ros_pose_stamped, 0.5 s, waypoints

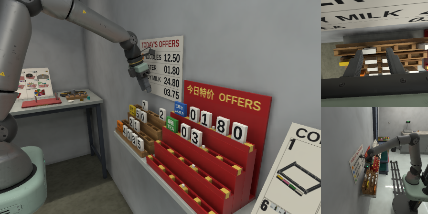R 586 104 237, 34 0 -94, 1 -100 0, 44. Base. Camera 184 -683 408, 50 82 -28, 85 -52 0
pose: {position: {x: 0.5862, y: 0.1035, z: 0.2372}, orientation: {x: 0.985, y: 0.005, z: 0.174, w: 0.001}}
gripper: {position: 0.0439}
base: {forward: 0.0000, left: 0.0000, turn_left: 0.000}

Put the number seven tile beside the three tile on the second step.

pose: {position: {x: 0.5871, y: 0.1205, z: 0.1676}, orientation: {x: 0.985, y: 0.005, z: 0.174, w: 0.000}}
base: {forward: 0.0000, left: 0.0001, turn_left: 0.000}
